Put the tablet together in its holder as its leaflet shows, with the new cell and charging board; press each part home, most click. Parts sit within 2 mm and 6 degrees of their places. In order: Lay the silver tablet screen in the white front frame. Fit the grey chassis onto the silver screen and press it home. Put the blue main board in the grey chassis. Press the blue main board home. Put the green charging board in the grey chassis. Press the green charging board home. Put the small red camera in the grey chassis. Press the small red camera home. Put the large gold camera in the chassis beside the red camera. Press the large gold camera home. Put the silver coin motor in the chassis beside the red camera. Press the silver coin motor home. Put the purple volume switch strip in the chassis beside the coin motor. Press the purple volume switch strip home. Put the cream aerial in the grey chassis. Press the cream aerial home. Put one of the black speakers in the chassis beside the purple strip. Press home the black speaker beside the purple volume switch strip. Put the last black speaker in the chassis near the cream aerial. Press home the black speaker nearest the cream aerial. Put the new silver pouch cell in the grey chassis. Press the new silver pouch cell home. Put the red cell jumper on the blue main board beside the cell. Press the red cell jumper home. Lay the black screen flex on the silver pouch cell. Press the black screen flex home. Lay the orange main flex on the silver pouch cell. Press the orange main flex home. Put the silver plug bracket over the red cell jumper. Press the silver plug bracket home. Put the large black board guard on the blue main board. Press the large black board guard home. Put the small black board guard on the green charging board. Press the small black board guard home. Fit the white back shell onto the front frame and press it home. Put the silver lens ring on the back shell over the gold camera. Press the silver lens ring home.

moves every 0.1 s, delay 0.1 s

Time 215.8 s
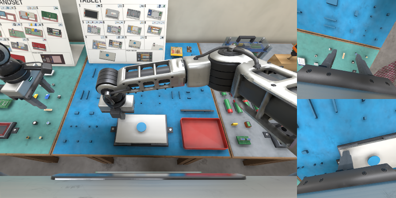C558 R474623303500600500600500499000e545554302 L406604312500600500499500400060e373531251 E500558

R500508500
R500509500
hold
R500506500
R500503500
R500501500
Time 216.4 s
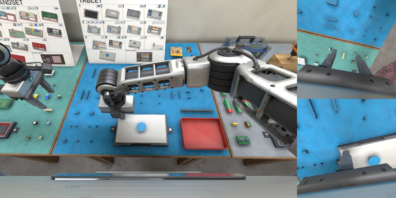C558 R474623303500600500600500500000e544554302 L406604312500600500499500400060e373531251 E500558

hold
R500501500
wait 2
R500497500 L500500500500500500540
R501493500 L500500500500500500540
R504484501 L500500500500500500540
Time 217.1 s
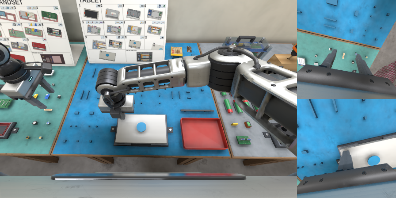C558 R474622303500600500600500499000e545554302 L406604312500600500499500400090e373531251 E500558

R511477501500500500540 L500500500500500500520
R530477502500500500540
R548482504500500500540e549485506
R558487505500500500540
R561490505500500500540
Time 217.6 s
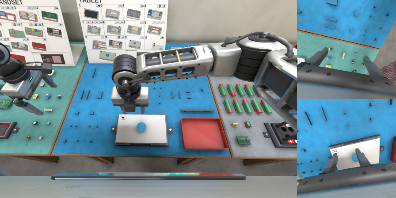C558 R492612305500600500600500499080e564547305 L406605312500600500499500400110e373531251 E500558

R562491505500500500530
R562490505
R562491505
R562491505
R561491505
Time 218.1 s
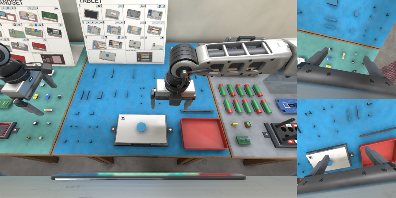C558 R526606308499600500600501499110e597541295 L406605312500600500499500400110e373531251 E500558

R561490505e548482464
R561491505
R560491505
R555492505
R546493504
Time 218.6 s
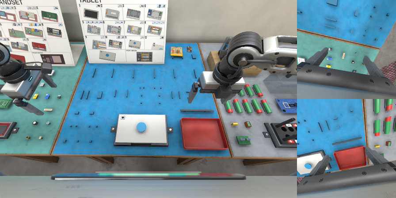C558 R558601310499600500600501499110e619533273 L406604312500600500499500400110e373531251 E500558

R533495503
R522497502
R511498501
hold
R500500500
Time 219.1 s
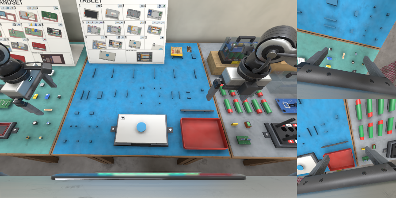C558 R569599311499600500600501499110e623531266 L406604312500600500499500400110e373531251 E500558

hold
hold
hold
hold
hold
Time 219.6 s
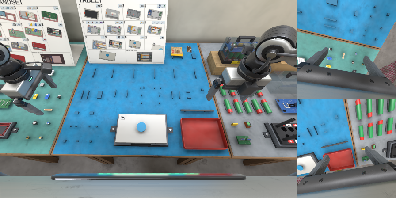C558 R569599311500600500600500499110e623531266 L406604312500600500499500400110e373531251 E500558

hold
hold
hold
hold
hold
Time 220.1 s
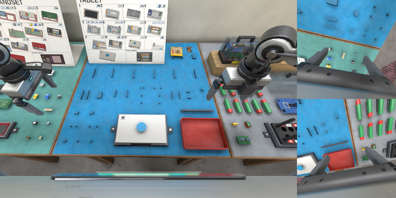C558 R569599311500600500600500499110e623531266 L406604312500600500499500400110e373531251 E500558

done
